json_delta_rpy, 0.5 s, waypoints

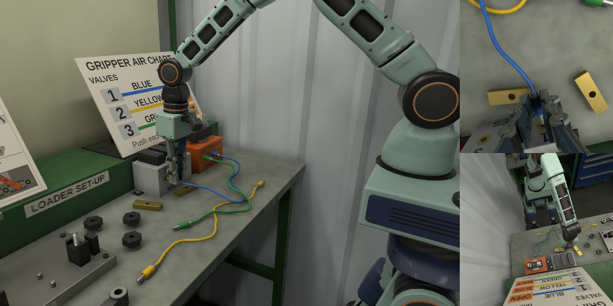R 578 126 67, 4 1 -100, -3 100 0, 13. Camera 29 751 443, 49 -80 -35, -85 -52 1

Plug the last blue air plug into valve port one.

{"arm": {"position": {"x": 13.4, "y": 1.2, "z": 0.0}, "rotation": {"roll": -0.3, "pitch": 0.5, "yaw": 0.0}, "grip": 0.00}}
